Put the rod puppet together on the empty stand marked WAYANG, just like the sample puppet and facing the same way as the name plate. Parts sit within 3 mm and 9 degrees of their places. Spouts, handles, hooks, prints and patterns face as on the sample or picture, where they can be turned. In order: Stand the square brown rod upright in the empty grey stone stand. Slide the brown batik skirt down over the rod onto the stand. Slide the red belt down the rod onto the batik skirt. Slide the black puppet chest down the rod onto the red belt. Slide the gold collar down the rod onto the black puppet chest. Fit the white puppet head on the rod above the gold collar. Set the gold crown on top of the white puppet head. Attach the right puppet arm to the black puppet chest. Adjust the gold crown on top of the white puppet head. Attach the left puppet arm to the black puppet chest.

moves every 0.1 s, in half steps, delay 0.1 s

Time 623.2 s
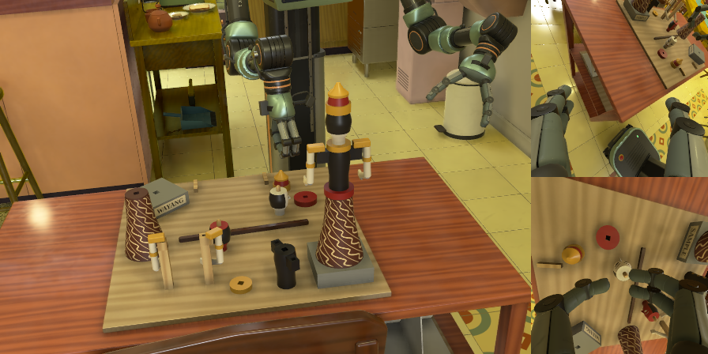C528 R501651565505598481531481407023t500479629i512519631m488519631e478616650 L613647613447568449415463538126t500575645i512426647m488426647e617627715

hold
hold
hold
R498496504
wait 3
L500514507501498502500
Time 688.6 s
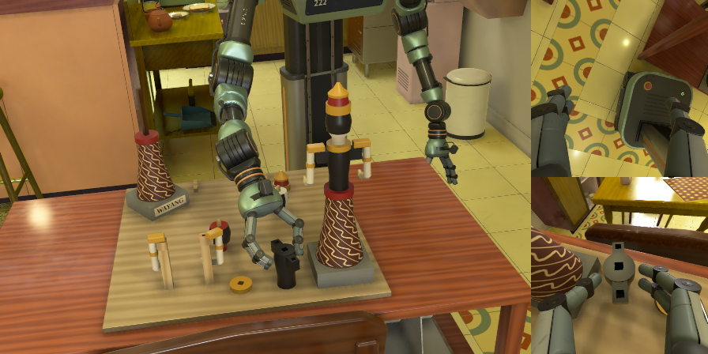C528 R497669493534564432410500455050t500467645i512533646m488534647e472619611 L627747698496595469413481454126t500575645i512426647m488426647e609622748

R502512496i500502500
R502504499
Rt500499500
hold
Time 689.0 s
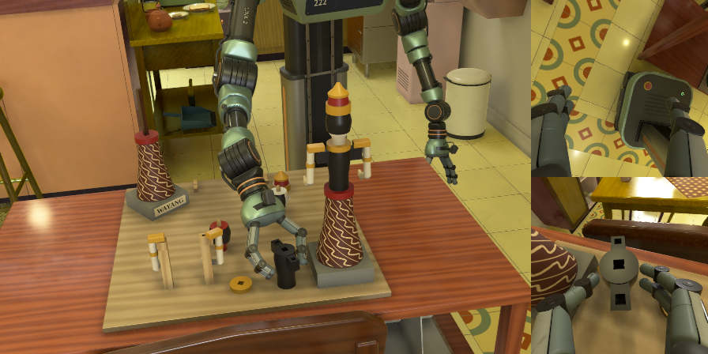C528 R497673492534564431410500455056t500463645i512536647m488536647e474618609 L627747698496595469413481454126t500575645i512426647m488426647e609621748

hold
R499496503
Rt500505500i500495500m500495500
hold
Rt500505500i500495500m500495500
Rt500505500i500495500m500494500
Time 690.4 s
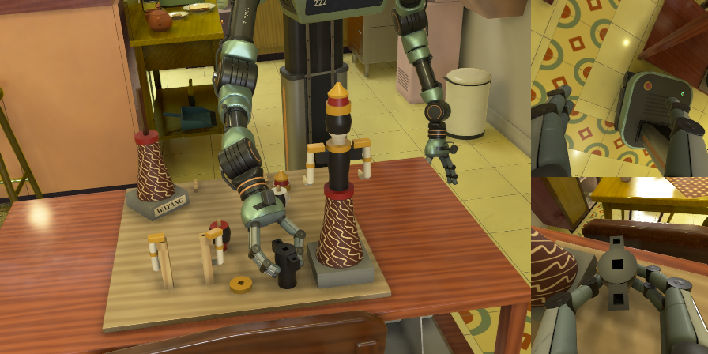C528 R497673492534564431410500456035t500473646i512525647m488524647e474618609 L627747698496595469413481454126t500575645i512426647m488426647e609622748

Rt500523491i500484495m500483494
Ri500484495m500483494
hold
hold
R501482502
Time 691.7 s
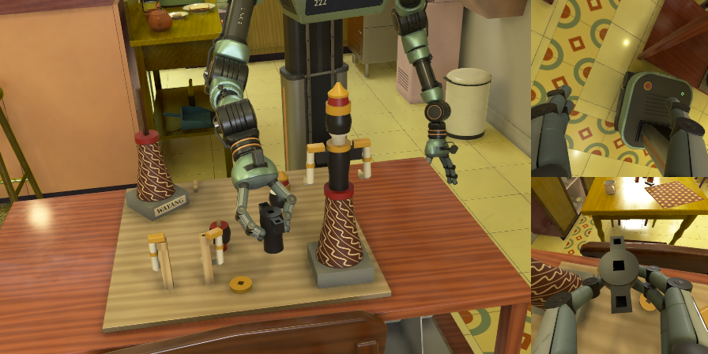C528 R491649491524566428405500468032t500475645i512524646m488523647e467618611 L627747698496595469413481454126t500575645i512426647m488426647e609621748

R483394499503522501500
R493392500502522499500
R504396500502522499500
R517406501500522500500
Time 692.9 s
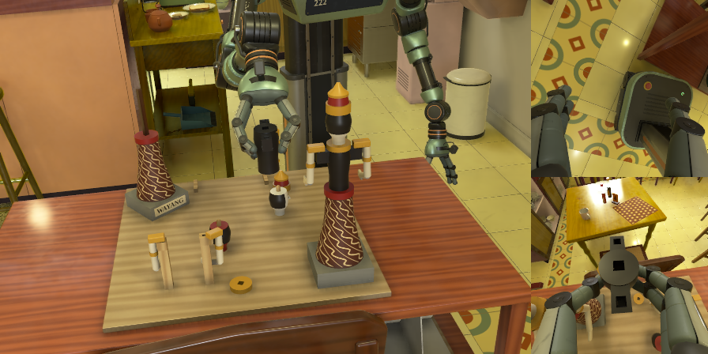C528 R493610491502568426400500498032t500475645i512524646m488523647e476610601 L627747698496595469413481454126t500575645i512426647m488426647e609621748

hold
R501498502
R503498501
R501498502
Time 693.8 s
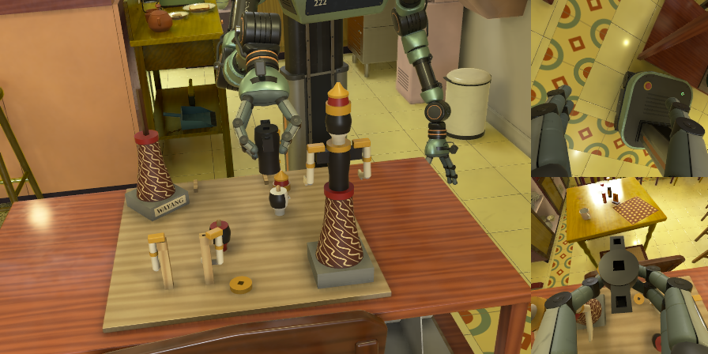C528 R493610490502568426400500498032t500475645i512524646m488523647e476610601 L627747698496595469413481454126t500575645i512426647m488426647e609621748

B497503475
B495505460
B494507448
B493509437
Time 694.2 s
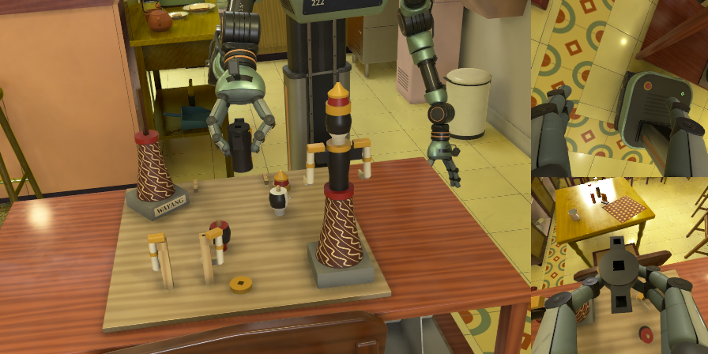C528 R481610495497568426400500504032t500475645i512524646m488523647e471610606 L628747694494595469410481460126t500575645i512426647m488426647e613621744

B493510430
B492510425
B492510420
B491510421
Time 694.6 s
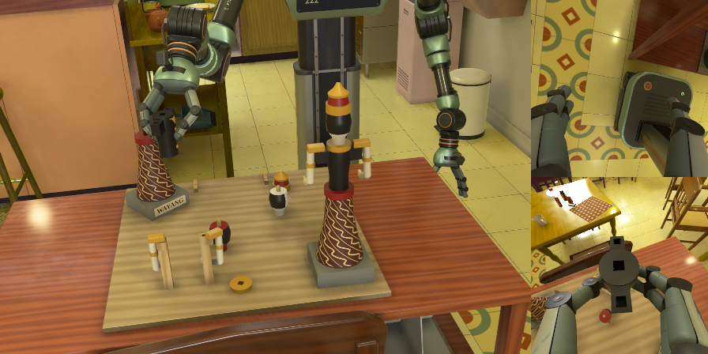C528 R441610517481568429404500526032t500475645i512524646m488523647e458610625 L628747678488595471404481481126t500575645i512426647m488426647e624621733

B492510422
B492509427
B493508433
R503498501501502502500 B494507443
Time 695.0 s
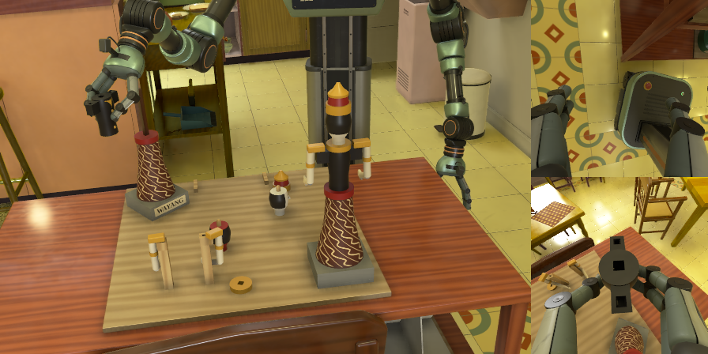C528 R407610547466567434411500546032t500475645i512524646m488523647e447610649 L625747664482595474402481502126t500575645i512426647m488426647e633621718

B495506454
B496505466
B498503479
hold
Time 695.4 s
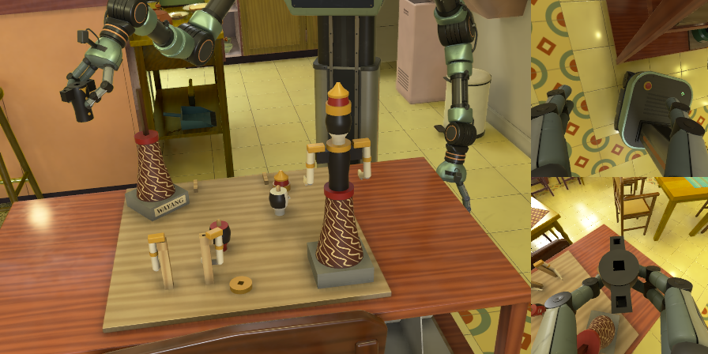C528 R391610567457568440418500558032t500475645i512524646m488523647e443610665 L622747656479595477403481514126t500575645i512426647m488426647e636622707

hold
hold
R499498503
hold
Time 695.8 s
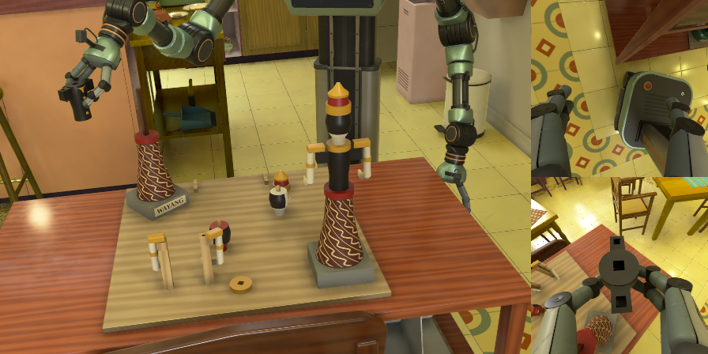C528 R391610567457568440419500558032t500475645i512524646m488523647e443610666 L622747655478595477403481514126t500575645i512426647m488426647e637622706

hold
hold
hold
R510488497500502500500
R522474489498506501500
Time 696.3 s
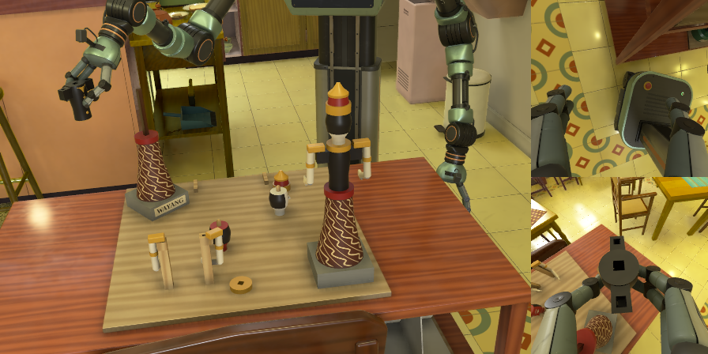C528 R391610568457568440419500558032t500475645i512524646m488523647e443610666 L622747655478595477403481514126t500575645i512426647m488426647e637621706

R541456480498510501500
R560448471498514501500
R578444462497516502500
R585452463498516504500
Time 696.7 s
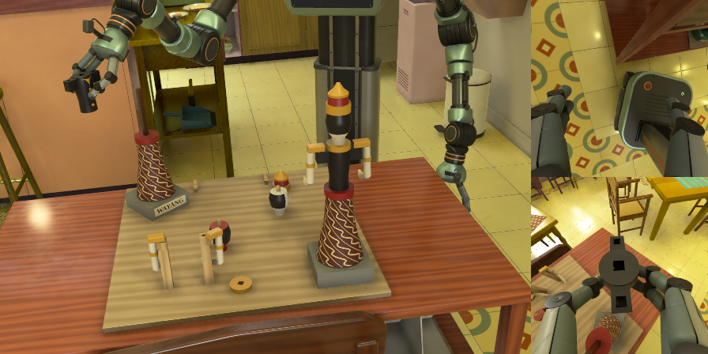C528 R398603564453567442423500563032t500475645i512524646m488523647e450608658 L622747656479595477403482514126t500575645i512426647m488426647e637621706

R585458470497514502500
R574464479497514502500
R550474493497510502500
R528484504498508501500
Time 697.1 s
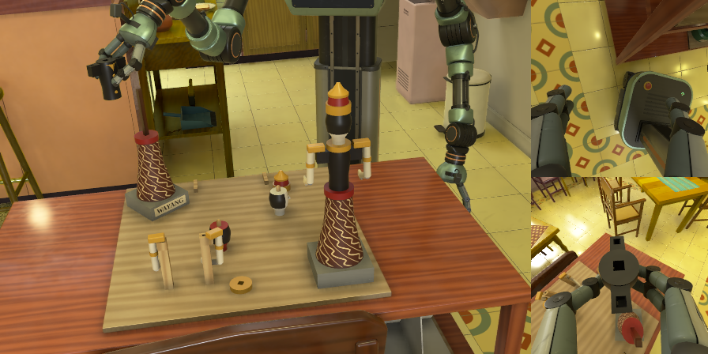C528 R412596557447565446429500570032t500475645i512524646m488523647e465606648 L622747655478595477403481514126t500575645i512426647m488426647e637622706

R510494508
hold
hold
hold
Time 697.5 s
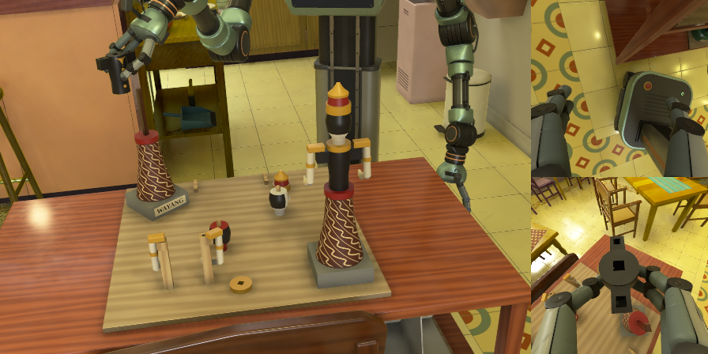C528 R418593557444564448432500573032t500475645i512524646m488523647e469605646 L622747655478595477403481514126t500575645i512426647m488426647e637621706

hold
Rt500521493m500482494
hold
R498498504
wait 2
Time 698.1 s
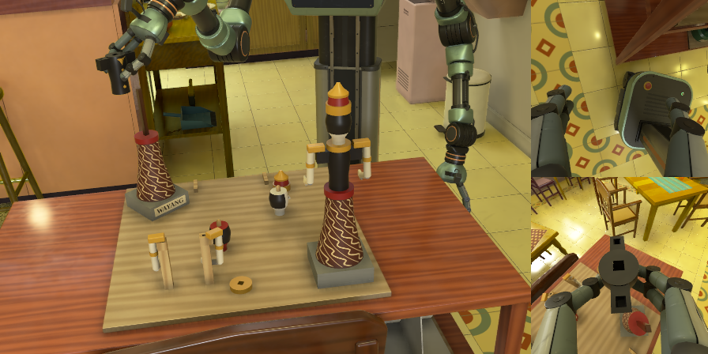C528 R418593557444564448432500573032t500475645i512524646m488523647e469605646 L622747655478595477403481514126t500575645i512426647m488426647e637621706

R499496503
hold
hold
R499498503
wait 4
R503498517
R508500533
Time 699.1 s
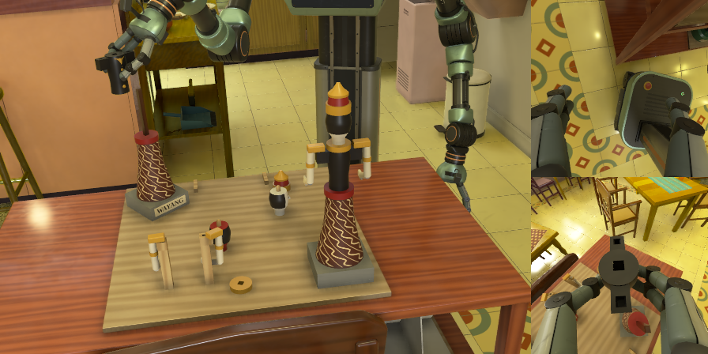C528 R417593557444564448432500573032t500475645i512524646m488523647e469605646 L622747655478595477403481514126t500575645i512426647m488426647e637621706

R514502554502502499500
R516500570
R518500571503502498500
R517504562503502498500
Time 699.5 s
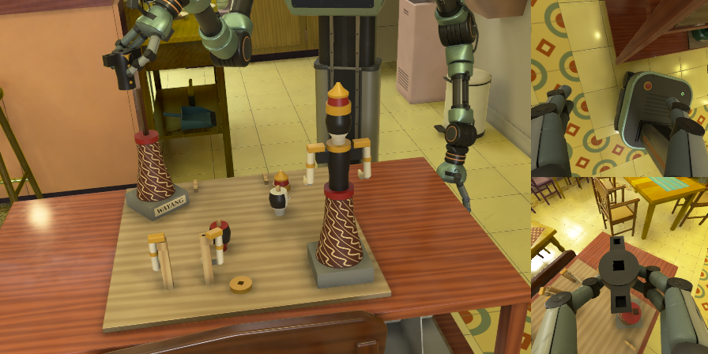C528 R420593566444565449433500574032t500475645i512524646m488523647e470611650 L622747655478595477403481514126t500575645i512426647m488426647e637621706

R511510540
R506518525
R502518511
R500516504
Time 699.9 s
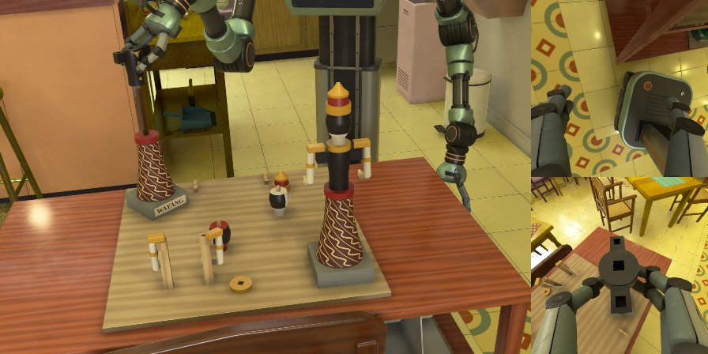C528 R422596575444566450433500574032t500475645i512524646m488523647e472616655 L622747655478595477403481514126t500575645i512426647m488426647e637621706

R499514503
R499512503
R499506503
hold
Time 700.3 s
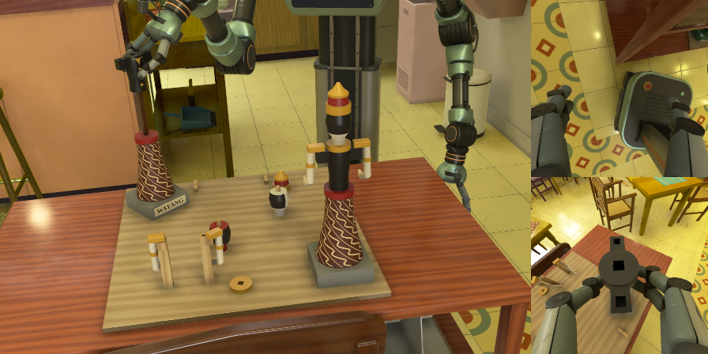C528 R422599576444566450433499574032t500475645i512524646m488523647e472618657 L622747655478595477403481514126t500575645i512426647m488426647e637622706

hold
R501514502
R501532502
R501558502
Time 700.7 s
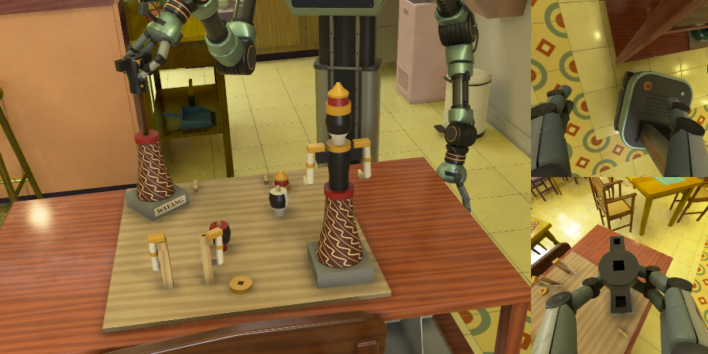C528 R422599576444566450433500574032t500475645i512524646m488523647e473618657 L622747655478595477403481514126t500575645i512426647m488426647e637621706

R501572502
R502582503
R502580503
R501562502
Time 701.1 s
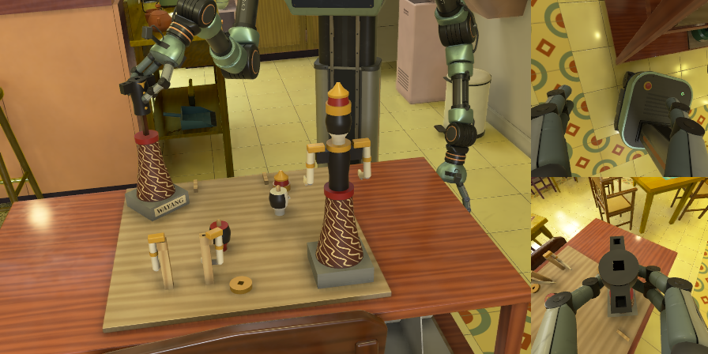C528 R423615576444566450433499574032t500475645i512524646m488523647e475624664 L622747655478595477403481514126t500575645i512426647m488426647e637622706

R501544502
R499526503
R499518503
R499508503
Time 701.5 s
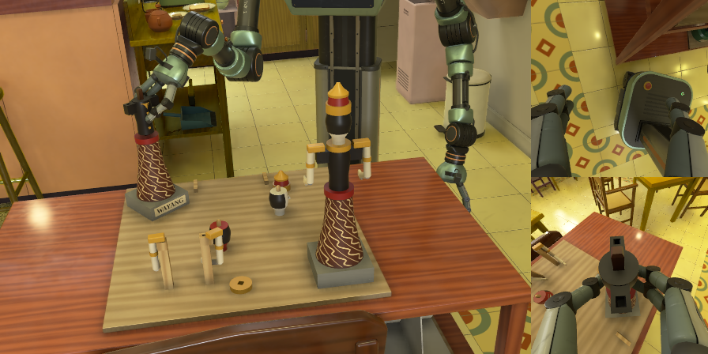C528 R423624575444566450433499574032t500475645i512524646m488523647e477628669 L622747655478595477403481514126t500575645i512426647m488426647e637622706

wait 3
Rt500511497i500492498m500491497
Rt500499500i500499500m500499500
Rt500499500i500502500m500501500
Rt500498500i500503500m500503500
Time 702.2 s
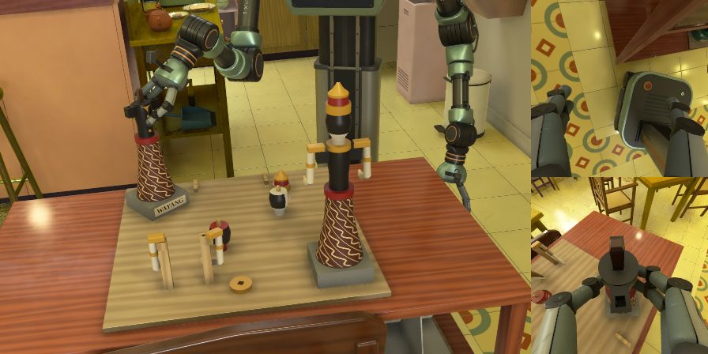C528 R423626576444566450433499574034t500473645i512525647m488524647e477628670 L622747655478595477403481514126t500575645i512426647m488426647e637622706

Rt500497500i500504500m500504500
Rt500492500i500508500m500510500
Rt500490500i500509500m500511500
R499498503t500493500
hold
